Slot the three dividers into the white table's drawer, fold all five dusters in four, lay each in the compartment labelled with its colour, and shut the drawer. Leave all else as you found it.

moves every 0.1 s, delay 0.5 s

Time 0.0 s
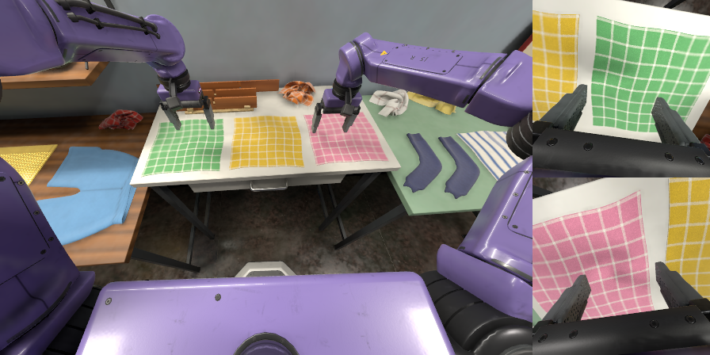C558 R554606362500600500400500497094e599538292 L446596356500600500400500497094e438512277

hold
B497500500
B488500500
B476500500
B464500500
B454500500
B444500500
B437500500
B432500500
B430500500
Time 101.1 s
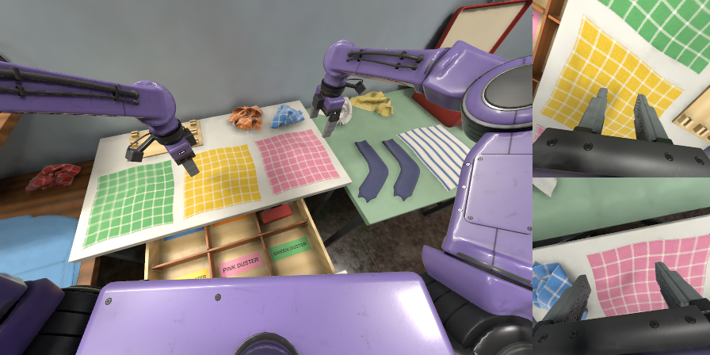C558 R550613374500600500529500404094e583537300 L444610326500600500438500579040e414509263

R498509509 L546511537500509500500
R498510510500500500493 L549512539500510500500
R497509509 L550511539500510500500
R496509508501500500493 L549511539501510499500
R496508508 L550511539501510499500
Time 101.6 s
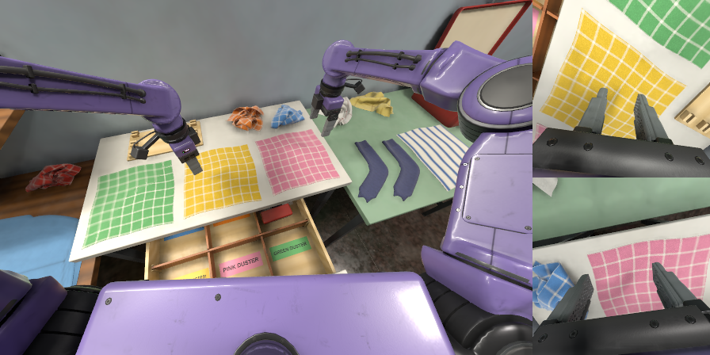C558 R550613375500600500529500404079e582537300 L448611329500600500440500580040e416509266

R497509509500500500493 L550512540501510499500
R497509510500500500500 L550512540501510499500
R497509510500500500493 L550512540501510499500
R497509509 L549511539501510499500
R497509508500500500493 L550511539501510500500
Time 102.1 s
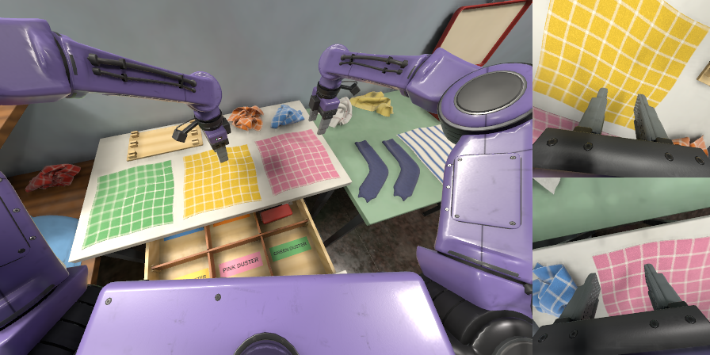C558 R548617378500600500529500404065e579541303 L466615344499600499451500587040e428516281

R497509508 L549511539501510500500
R497507507500500500496 L541510532501508500500
L526506520
hold
R499500500 L504500503501501499500
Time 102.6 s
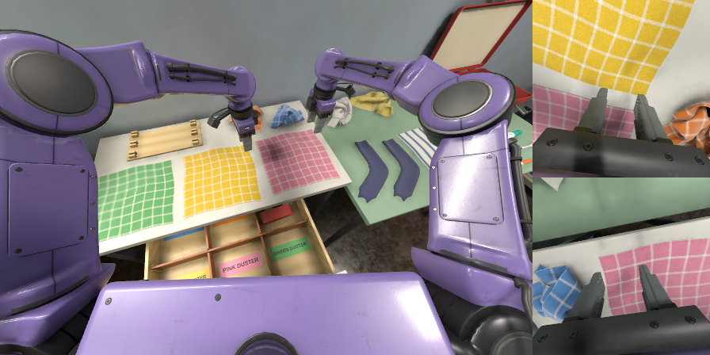C558 R547621382500600500529500404044e576545305 L485620359500600499463501593040e442529294

hold
hold
hold
hold
R501508500 L499508500
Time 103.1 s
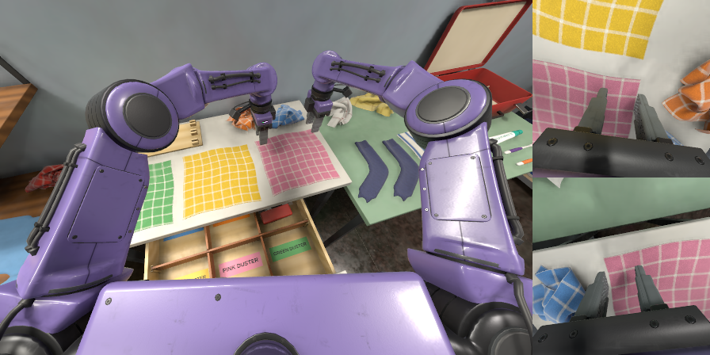C558 R546623384500600500529500404040e573548307 L497623369500600500471500596040e454543301

R501516500 L499516501
R501523500 L499524501
R501525500 L499526502
R501521500 L499521502
R501515499 L499514501
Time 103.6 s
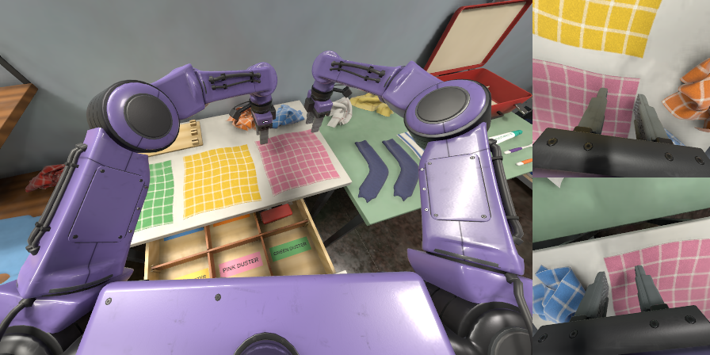C558 R546623384500600500529500404040e573548307 L497623369500600500471500596040e454544301

R500509500 L500509500
R500506500 L500506500
R500505500 L500505500
R500503500
hold
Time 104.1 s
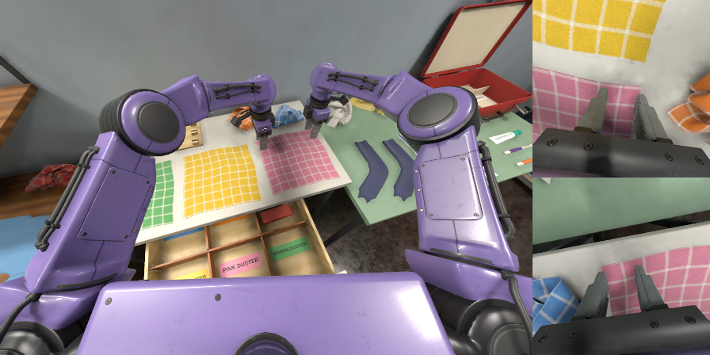C558 R547631384500600500529500404040e573552308 L497631369500600500471500596040e455548302

hold
R500503499500500500494 L501503498500500500494
R501503497500500500490 L501503497500500500490
R501502496 L501503496500500500490
R502502495500500500492 L501503495499500500492
R502502495 L502503495
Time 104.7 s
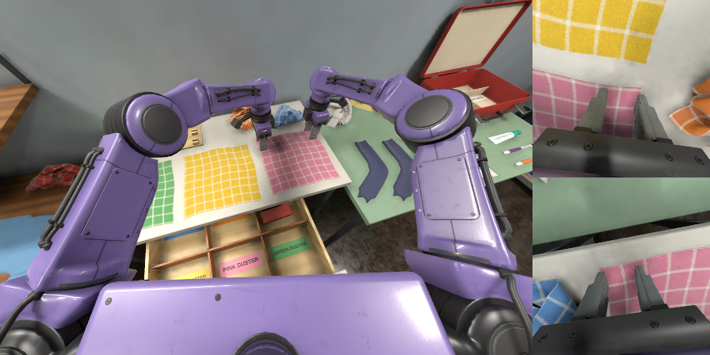C558 R547633384500600500529500404040e573553309 L497632370500600500471500596040e455549303

R502502496500500500494 L502502495499500500494
R502502496 L502502495
R502502496499500500495 L502502495500500500494
R502502495 L502502495
R502502495499500500496 L502502495500500500497
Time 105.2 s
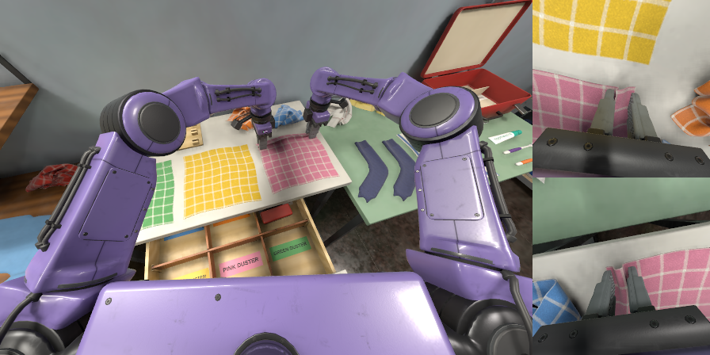C558 R547632383500600501529501404022e574551308 L497632369500600500471500596022e455548303

R502502495 L501502495
R502501495 L501502495
L501502496
hold
hold
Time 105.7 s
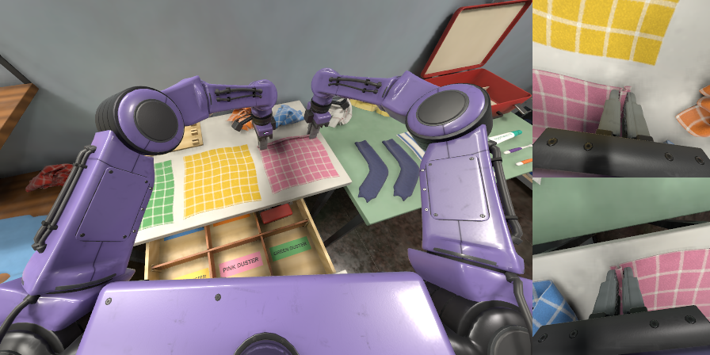C558 R548632381500600500529500404009e575550307 L498632367500600500471500596008e455546302

hold
hold
hold
hold
hold
hold
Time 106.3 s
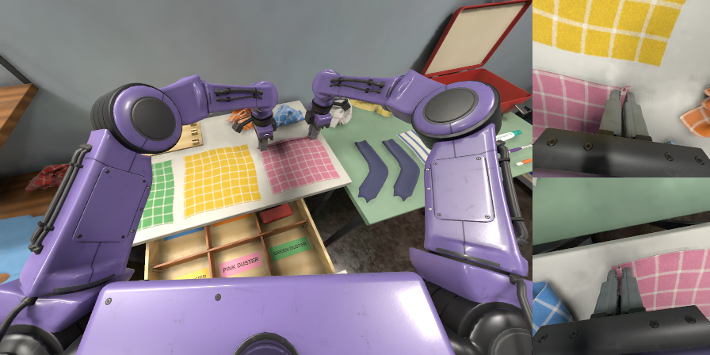C558 R548632380500600500529500404009e577548307 L498632366500600500471500596008e454545301

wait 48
Le494505504
Le485510507
L500502499e477516510
Le474520511
Le474524511
Le476526510
Le477529509
Le479532508
R500500499 L499500500e481530506
R500492497502500501500 L500492498502500501500e485516503
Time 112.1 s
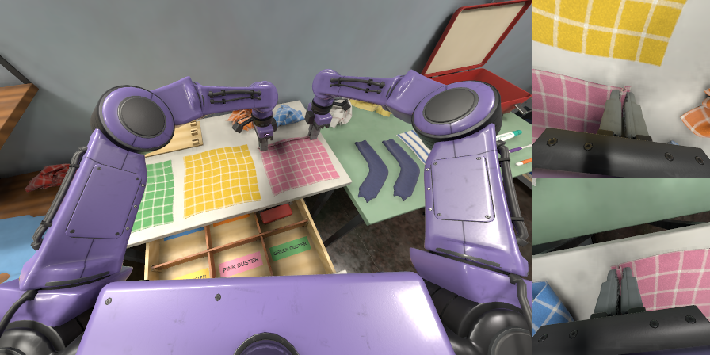C558 R548632380500600500529500404009e577548307 L498632365500600500471500596008e447550305

R501483495505500501500 L501483495504500502500e488500500
R502474493507500502500 L502475493506500502500
R503470491507500502500e521475483 L502470491508500502500
R504473488508500503500 L503473488509500502500
R504477487509500503500 L503477487509500503500
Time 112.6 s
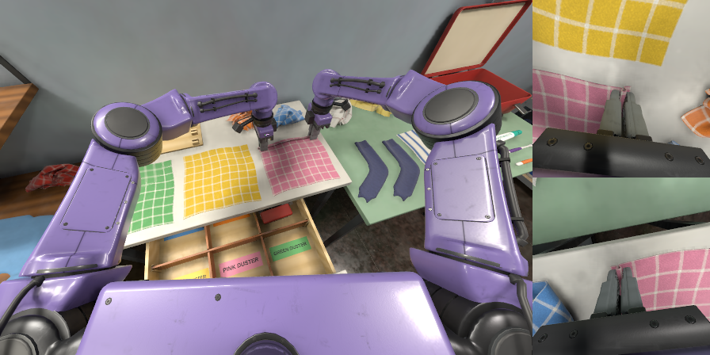C558 R548632380500600500529500404009e577548306 L498632365500600500471500596008e441559307

R504480486510500503500 L504480486510500503500
R504481485510500503500 L504481485510500503500
R504480484510500503500 L504481484510500503500
R504481484510500503500 L504482483510500504500e496480492
R505485483510500503500 L505485482510500503500
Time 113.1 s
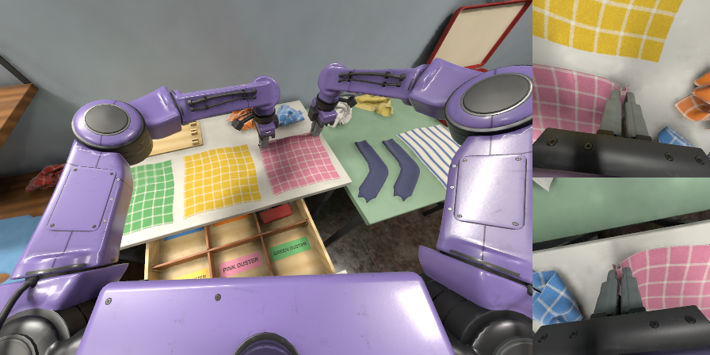C558 R549624377498600508529508405009e583540302 L499624363498600508472492596008e436555306

R505489482510500503500 L506489480510500503500
R506492480510500503500 L506491480510500503500
R505492479510500503500 L506492479510500504500
R506493478510500503500 L506493478510500504500
R506494479510500503500 L506494478510500503500
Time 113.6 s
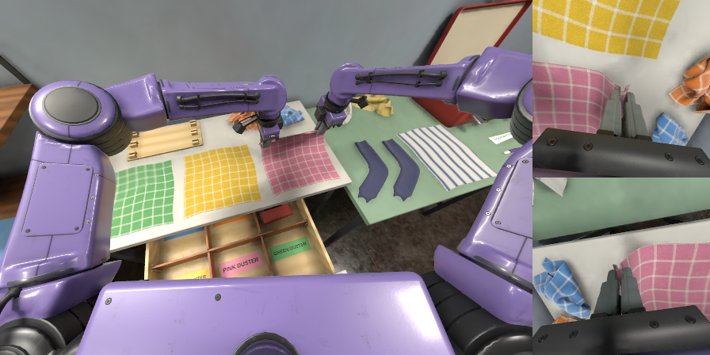C558 R551616371494597523528524407009e594530290 L500616356493597523472476593008e433545303

R506498479510500504500e517492474 L506498479510500503500e507485493
R505502480510500503500e514493476 L505502479510500503500e509488494
R505506480510500503500e510492478 L506506479510500503500
R505508480510500503500 L506508479510500503500
R506508480510500503500 L505508479510500503500
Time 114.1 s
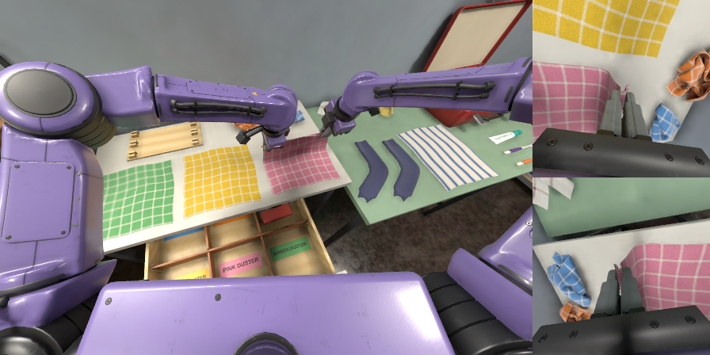C558 R553612363490593536527538411009e601524279 L503612348489593536474462589008e434537299

R505508479510500503500 L505509480510500504500
R505511481509500503500 L505511482510500503500
R504514483508500503500 L505513483509500503500
R504516485508500503500 L504515485508500502500
R504516486508500503500 L504515486508500503500e522499497
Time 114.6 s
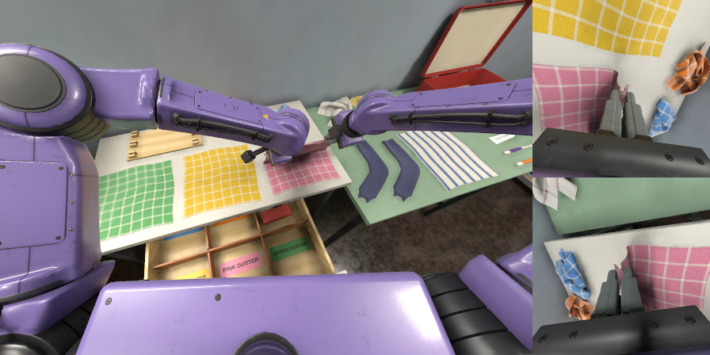C558 R555613356486587548525550417009e604522272 L505613341486587547475451583008e437533297

R504516486508500502500 L504516486508500503500e522502498
R503515487508500502500 L504516486508500503500e521507501
R502516489507500502500 L503517488507500502500e519508502
R502517491506500502500 L502518490505500501500
R502518492505500501500 L502518492504500501500
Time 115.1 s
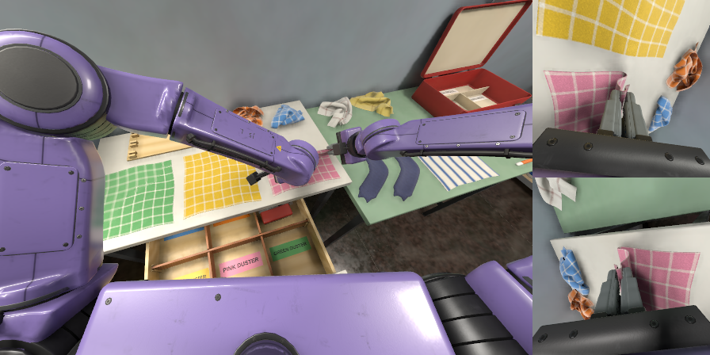C558 R557618349483580558523560423009e607521267 L507618334483580558477439576008e446529294

R502517493504500501500 L502517493503500501500
R502512495 L502512494
L501507497
hold
L499501500
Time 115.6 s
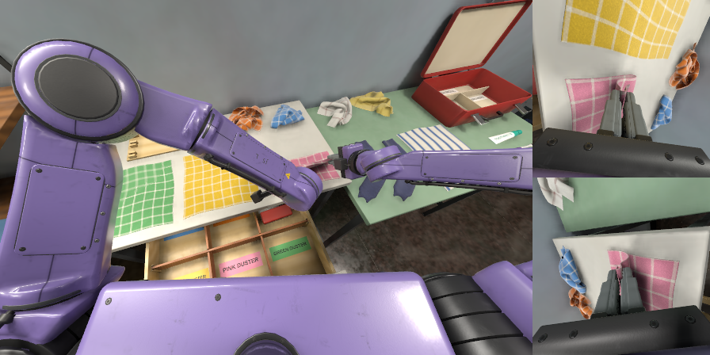C558 R558625344480573566520569430008e623539263 L508625329480572566479431569008e455532294

hold
hold
R500499500500500500508 L500498500500500500508
R500497500500500500524 L500497500500500500524
R499496500 L500496500
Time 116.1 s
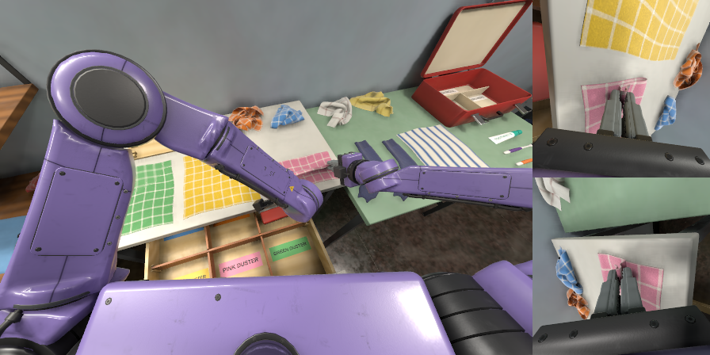C558 R559629343480571568520571432008e626544262 L509629327480571568480429568008e458533294

R499496500 L500498499
R500497500
R500498500 L500498500
hold
hold
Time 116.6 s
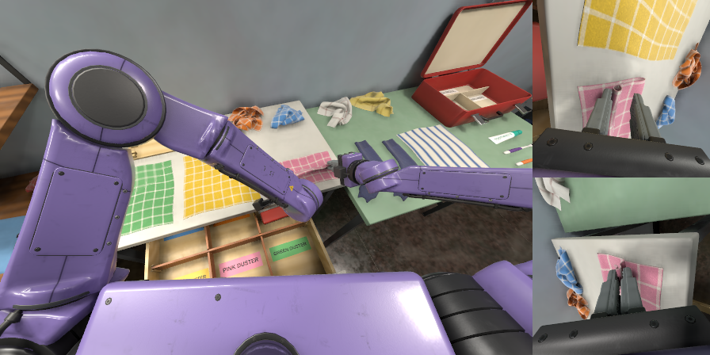C558 R559628343480571568520571432008e626544262 L509628327480571568480429568032e458533294

hold
hold
hold
R502499493495500499500 L502498493496500498500
R504498486491500497500 L504497487491500497500
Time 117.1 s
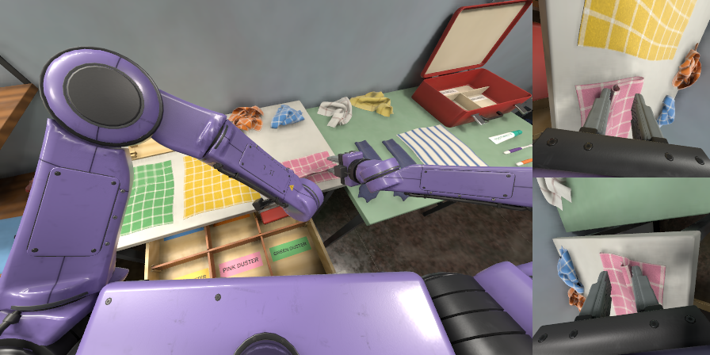C558 R559627342480571568520571432032e625543262 L509627327480571568480429568032e458532294

R505496481487500496500 L505496481487500496500e482501505
R505495479485500495500 L505496479485500496500e480503507
R506494481484500495500 L504495481484500495500
R506494483484500495500e441439501 L505494484484500495500
R505493486484500495500e436444501 L504493486484500495500
R504492488485501495500e449460499 L504493487485500495500
R503491489485501495500e476481496 L504492487485500495500
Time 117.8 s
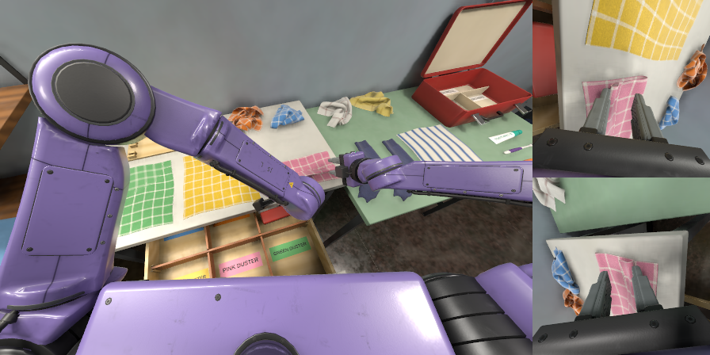C558 R560627339482577561522564426032e619532261 L510626324482577561478436574032e453532295

R503492489486500496500e501499495 L503493488485500496500
R502494490488499498500 L503494491489500497500
hold
hold
hold
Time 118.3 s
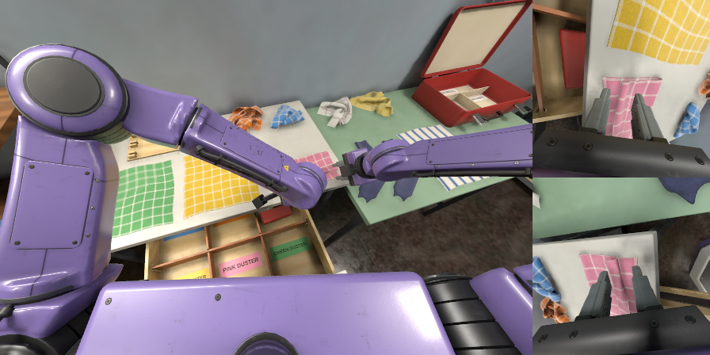C558 R562625333487588545525547416032e602514261 L512624318486588545475453584032e447533297

hold
L500500500
R499501501499501499509 L501501501499500500509
R495504505494501498500 L503503507494500498500
R489506510488500496509 L504506514488500496509
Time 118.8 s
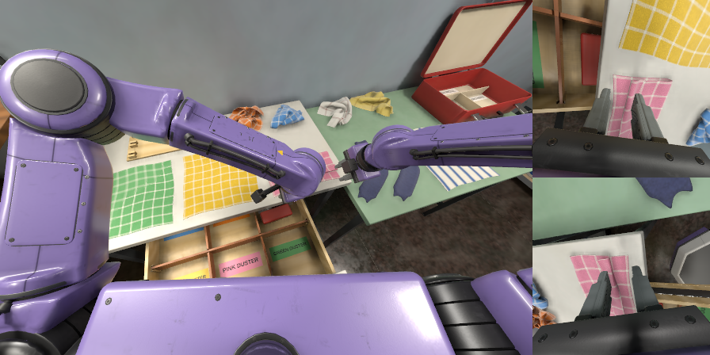C558 R563622330490594533527534410032e603514259 L512622315490594533473465590032e442535298

R484509514483500495500 L504508521483500494500
R481510517480500494509 L505510524480500494510
R480510517480500494500 L505510524479500494500e489535514
R480509515480500494500 L505510522480500494500
R485510510486500496500 L504511516486500495500
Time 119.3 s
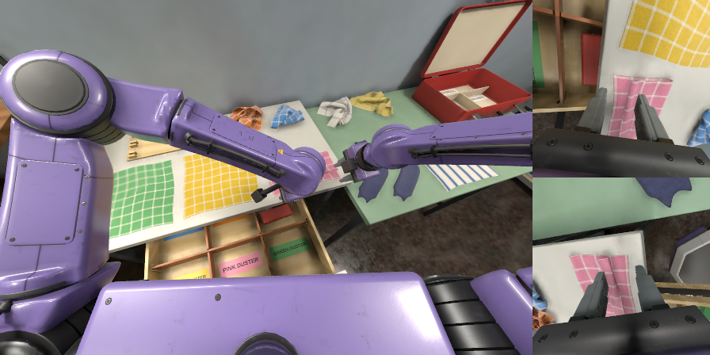C558 R562622330491594532527533409041e602515261 L513623315490594532473467590041e442536299

R490512505 L502512509492500497500
R496513501 L501514504
R499513499 L501513500
R502509496 L502510496
R502506493 L502505493
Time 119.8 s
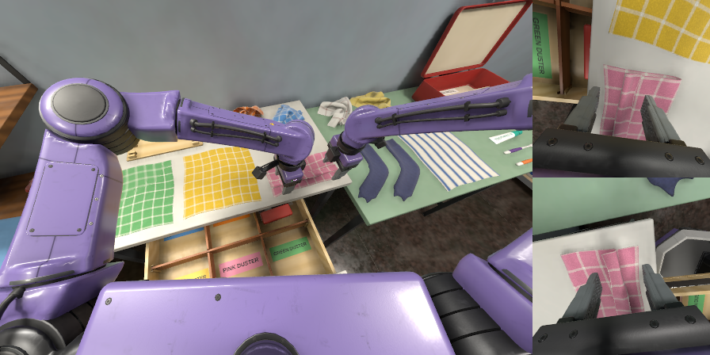C558 R556626336498600508528508404060e596519278 L515626323497600507471492596060e437547304

R503502490 L503502490
R503500488 L503500488
R504500487 L504500487e501500500
R504500487 L504500488
R504500488 L504500488
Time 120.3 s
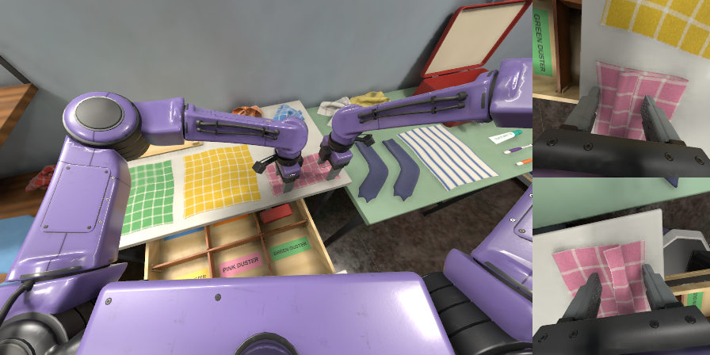C558 R554631337500600500528500404060e592522284 L516631325500600500471500596060e438552305

R503500488 L503500488
R503500488 L503499488
R503500488 L503500488
R503500491 L502500491
hold
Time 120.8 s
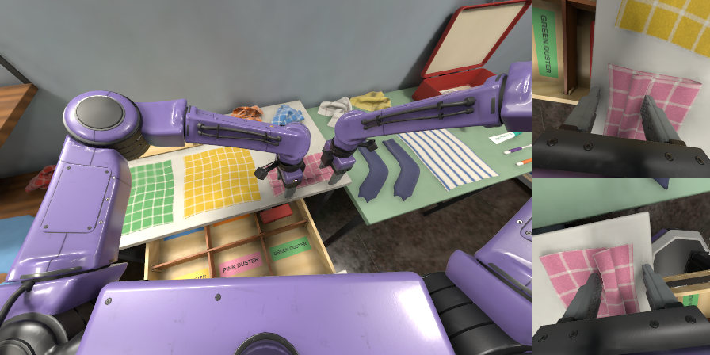C558 R555631332500600501528501404060e593521281 L517631321500600500471500596060e438552305

hold
R500500500
hold
hold
R501500496 L501500496
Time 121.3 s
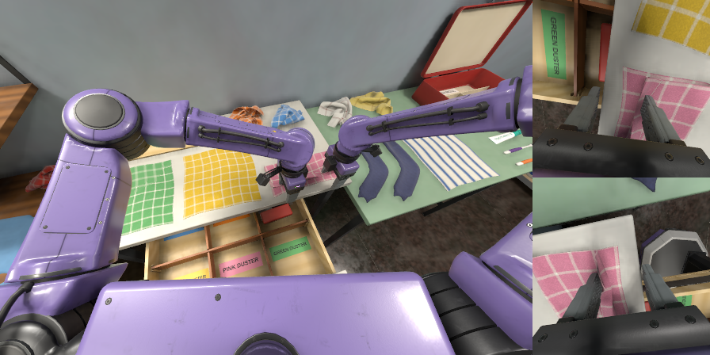C558 R556631328500600501528501404060e594519279 L518631316500600500471500596060e439550305

R502500493 L502500493
R503500490 L503500490
R503500488 L504500488
R503500488 L504500488
R503500488 L504500488e502500500
R504500488 L503500488
R504500488 L503500488
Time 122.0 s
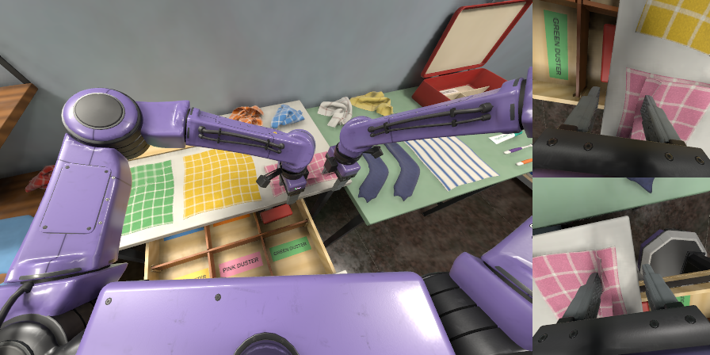C558 R557631327500600501528500404060e595519278 L518631315500600500471500596060e440550305

R504500488e508500493 L503500488
R503498488e508499492 L504498489
R503487489e510496484 L504487490
R503476491e509493478 L503477491
R502477494e507494480 L501477493
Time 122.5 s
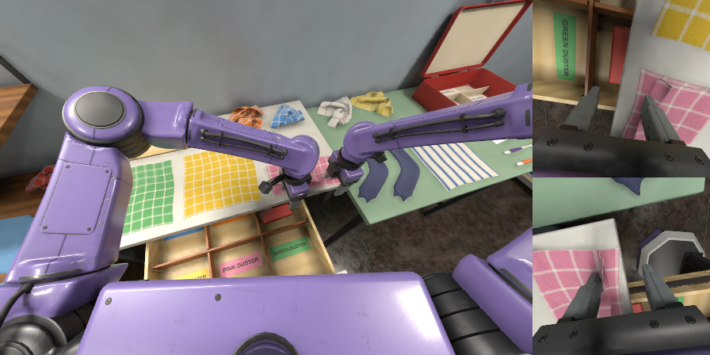C558 R558631323500600501528501404060e596518275 L520631311500600500471500596060e441549305

Re504496488 L500484495
R500494498499500500500 L500493498
hold
hold
hold
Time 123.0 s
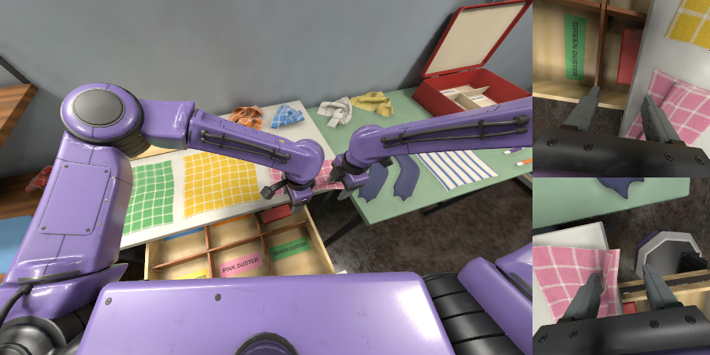C558 R559628318500600501528501404060e599516268 L521628306500600500471500596060e441546303

hold
R501500513500502500495 L494500516500503500495
R502500526500505500490 L488500532500505500490e487511504
R503500538500507500500 L483500547500507500500
R503500542500508500495 L480501552500508500495
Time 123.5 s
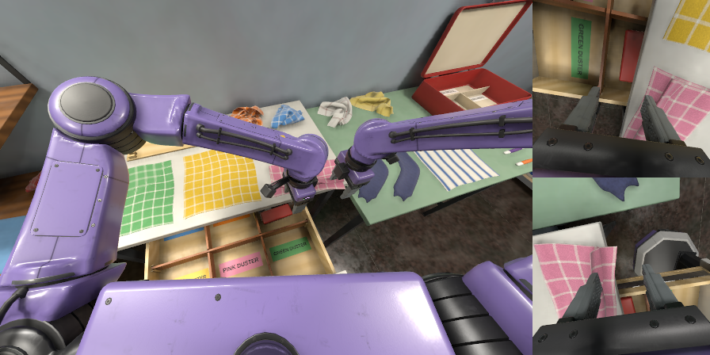C558 R560625317500600500528500404060e600516267 L521625306500600500471500596060e441545303

R503500543500509500500 L480501553500509500500
R504500542500509500496 L480500552500509500495e487516504
R504500542501509500500 L481500552500509500500e490518504
R503500540501509500500 L481500550500509500500e493517504
R502500530 L486501537e497512503
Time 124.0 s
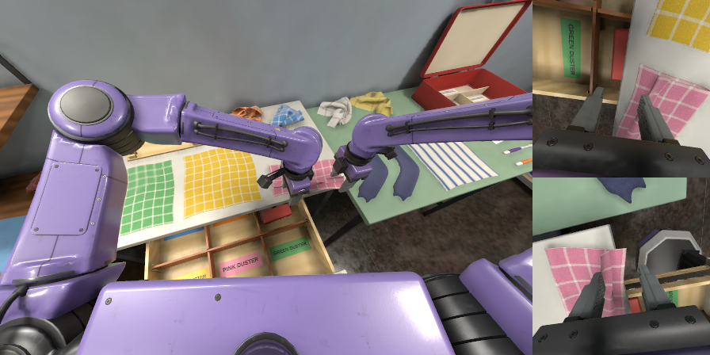C558 R560625323500600500525500403050e599517271 L519625313500600500475500597050e438547304

L491500521
hold
hold
L500499500
hold
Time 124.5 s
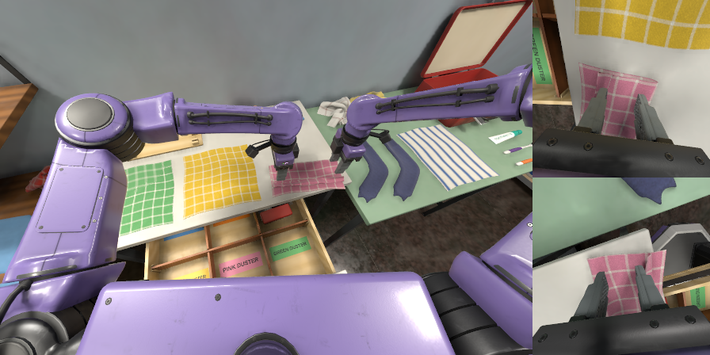C558 R562625341500600500512500401041e594522281 L511625335500600499488501599040e434554306

R500501500 L500501501
R500505500 L501505499
R500509500 L503509498
R500513500 L503513497
R500515500 L503515498
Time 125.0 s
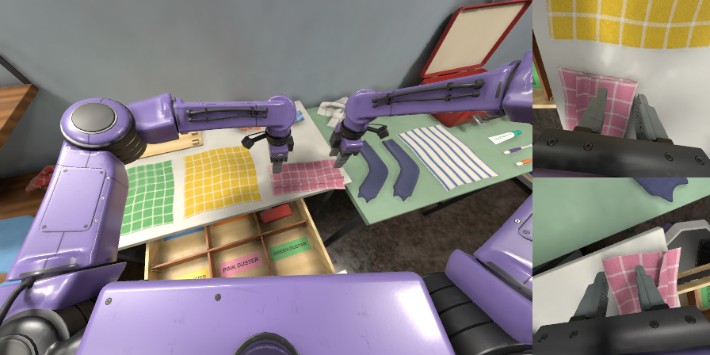C558 R562625344500600500510500400041e594522283 L509625339500600500490500600040e433555306

R500514500 L502514499
R500511500 L501512499
R500509500 L501510499
R500508499 L500508499
R500506500
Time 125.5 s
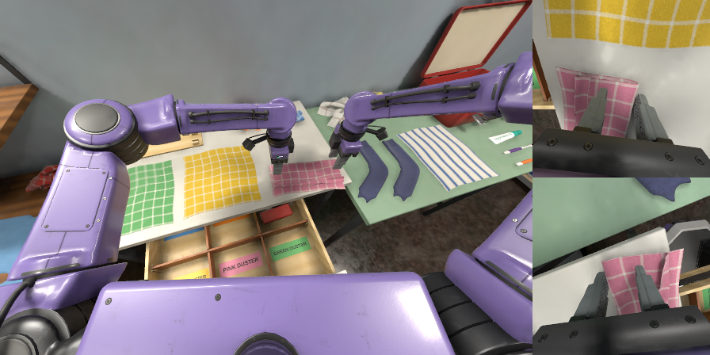C558 R562627344500600500510500400041e593523284 L510627338500600500490500599040e434556306

L500503500
R500501500
R500501500500500500497
R500501500500500500490
hold
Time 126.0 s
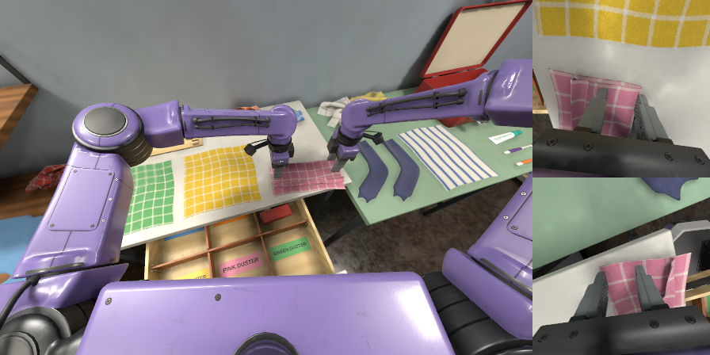C558 R562632344500600500510500400041e593525286 L510632338500600500490500599040e435558307

R500501500500500500510
hold
hold
hold
R500501498500500500493 L500501499500500500493
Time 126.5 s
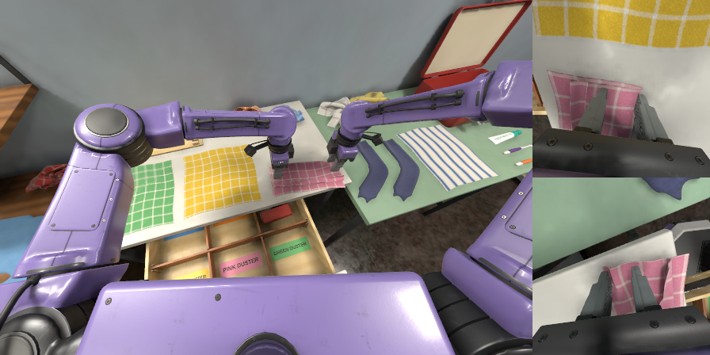C558 R562632344500600500510500400031e593525286 L510632338500600500490500599040e435558307

R500501497500500500490 L500501497500500500490
R501501496500500500494 L500501496500500500490
R501501495500500500490 L500501495500500500490
R501501495 L500501495e497502500
R501501495500500500494 L501501495500500500494
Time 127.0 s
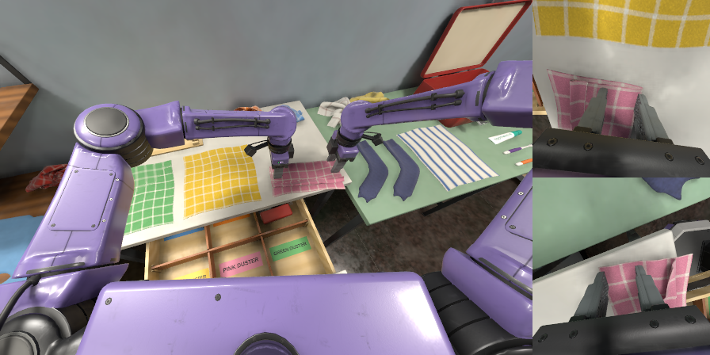C558 R562632344500600500510500400040e593525286 L510632338500600500490500599040e435558307

R501501494 L501501495
R501501494500500500495 L501501495500500500494
R501501494 L500501495
R501501495500500500497 L500501495
L500501496
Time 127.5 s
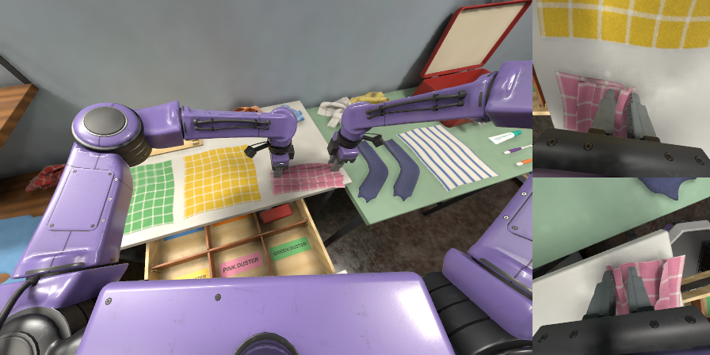C558 R562632342500600500510500400021e593524285 L510632336500600500490500600021e435558307

hold
R500501499
L500501499500500500495
L500501500500500500495
hold
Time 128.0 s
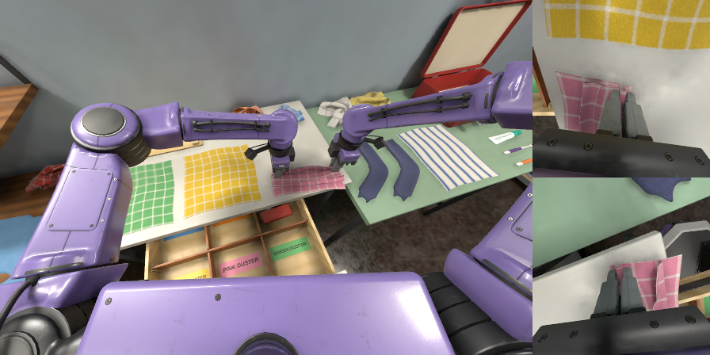C558 R562632340500600501510501401009e593523284 L511632334500600500490500600009e434558307

hold
hold
hold
hold
hold
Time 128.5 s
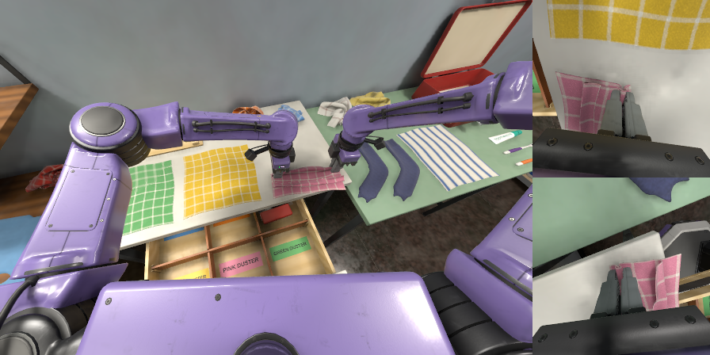C558 R562632340501600501510501401009e593523284 L511632334500600500490500600007e434557307

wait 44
R500490500499498500500 L499490496500498500500
R499480500499496500500 L499480493500495500500
R498470501500494501500 L499470491500494500500e495481495
R497465500500493500500 L499465489500493500500e495479494
R497464500500493500500 L500464488499493500500e494479493
R497464501500493500500 L500464489499493500500e496478493
R497464502500493500500 L500465490500493500500e497478492
R497465501500493500500 L500465490500493500500e497477491
R497464501500493500500 L499465489500493500500e497478491
R497466500500493500500 L499466489500493500500e498478491
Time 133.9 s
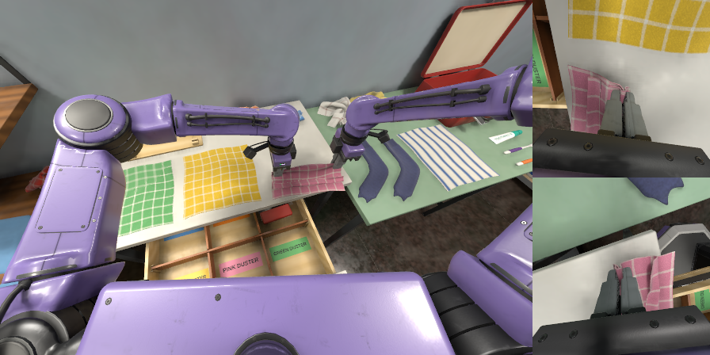C558 R562624340500600500516500401009e595520279 L510623331500600501484499599007e432551305

R498475501 L499475492
L500485495
R500495500499499500500
R500499500
hold
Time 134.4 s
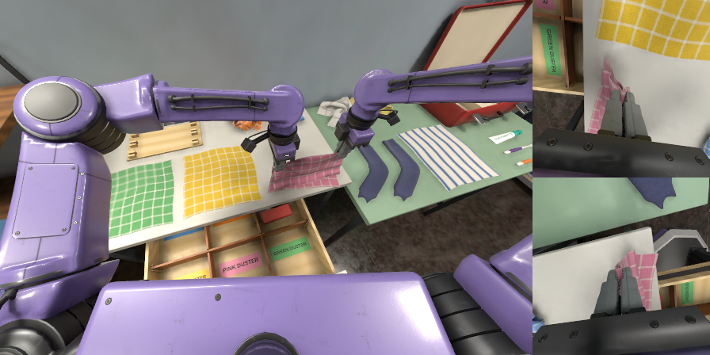C558 R561610340500600501525501403009e596517273 L510610327500600500475500597007e431542301

L500500500
hold
hold
hold
hold
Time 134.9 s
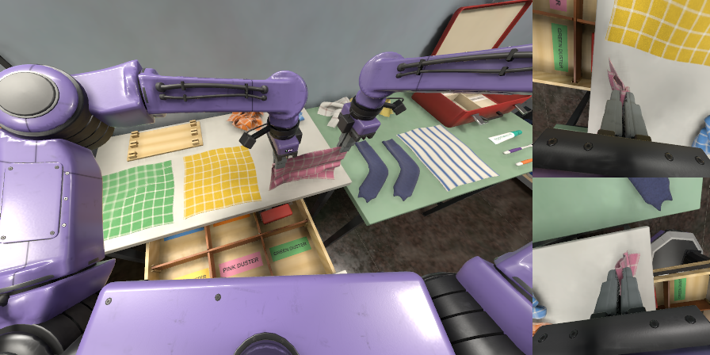C558 R560605341500600500528500404009e597517272 L510605325500600501472500596007e431540300

R500511500 L500511500
R500521501 L500521501
R498527506 L498527506
R496526512 L496525512
R495523517 L494523517e499518507
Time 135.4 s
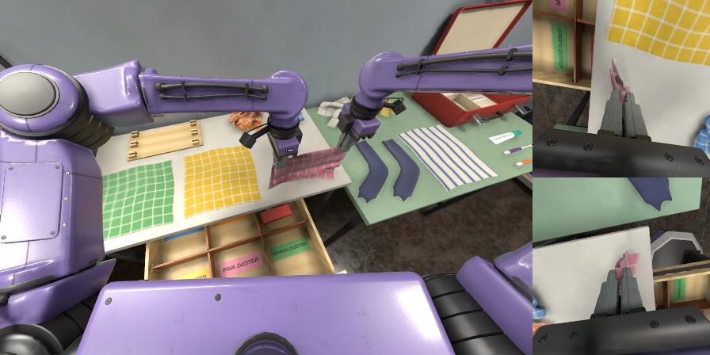C558 R560605341500600500528500404009e597517273 L510605325500600500472500596007e431540300

R494521518 L494521518
R494519518 L494520518
R495517518 L495518518500499500500
R495516518 L495517517
R495516517 L495516517
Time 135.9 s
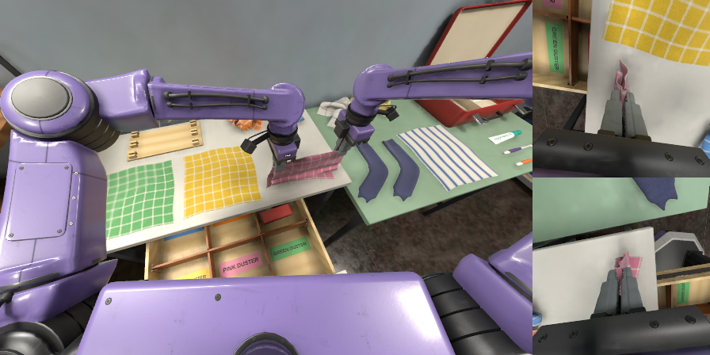C558 R560613343500600500528500404009e595519278 L510613327500600500472500596007e431544302

R494516517 L494516517500500500500
R494516517 L494515517
R495516517 L494516517
R495516517 L495516517e501515504
R495514517 L495514517
